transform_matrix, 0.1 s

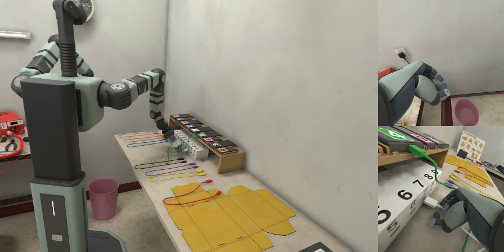R 307 -502 16, 23 -41 -89, -87 -50 1, 12, tips 15 22 90, 14 56 92, 5 36 62, -8 34 56. L 596 134 201, 41 -29 -87, -57 -82 0, 1, tips 15 -30 90, 15 -49 91, 6 -36 62, -8 -34 55. Base. Camera -1002 -581 647, 94 4 -33, 7 -99 8
right matrix: 0.441 -0.868 0.226 0.307 -0.767 -0.496 -0.406 -0.502 0.465 0.006 -0.885 0.016; gripper: 0.012; thumb: 0.015 0.022 0.090; index: 0.014 0.056 0.092; middle: 0.005 0.036 0.062; ring: -0.008 0.034 0.056
left matrix: 0.709 -0.575 0.408 0.596 -0.498 -0.818 -0.287 0.134 0.499 0.001 -0.867 0.201; gripper: 0.001; thumb: 0.015 -0.030 0.090; index: 0.015 -0.049 0.091; middle: 0.006 -0.036 0.062; ring: -0.008 -0.034 0.055
base: 0.000 0.000 0.000

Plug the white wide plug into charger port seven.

right matrix: 0.442 -0.868 0.225 0.306 -0.768 -0.496 -0.406 -0.503 0.464 0.006 -0.886 0.016; gripper: 0.008; thumb: 0.015 0.026 0.090; index: 0.015 0.053 0.091; middle: 0.005 0.036 0.063
left matrix: 0.709 -0.575 0.408 0.596 -0.497 -0.818 -0.288 0.134 0.499 0.002 -0.866 0.201; gripper: 0.000; ring: -0.008 -0.033 0.055
